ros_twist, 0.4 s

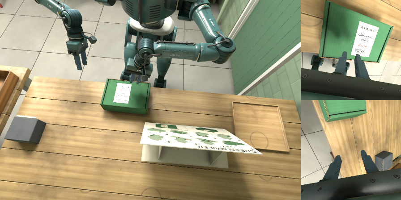R 441 -222 178, 49 8 -87, 86 13 50, 50. L 444 46 147, 18 -24 -95, 15 -95 26, 21. Base. Camera 820 210 829, -40 -9 -91, -25 97 2

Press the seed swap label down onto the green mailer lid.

right_twist: {linear: {x: 0.000, y: 0.000, z: 0.000}, angular: {x: 0.00, y: 0.00, z: 0.00}}
right_gripper: {position: 0.050}
left_twist: {linear: {x: -0.045, y: 0.229, z: 0.065}, angular: {x: 0.18, y: 0.12, z: -0.02}}
left_gripper: {position: 0.044}
cmd_vel: {linear: {x: 0.000, y: 0.000}, angular: {z: 0.000}}
